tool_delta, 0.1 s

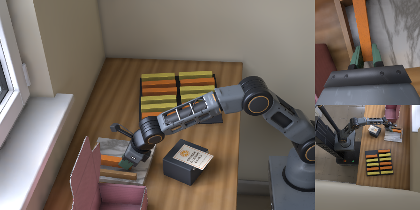R -175 1241 1287, -52 84 15, 27 -1 96, 24. Camera 1292, -3 61 79, 100 6 0

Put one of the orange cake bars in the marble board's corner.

R497499507500500500499
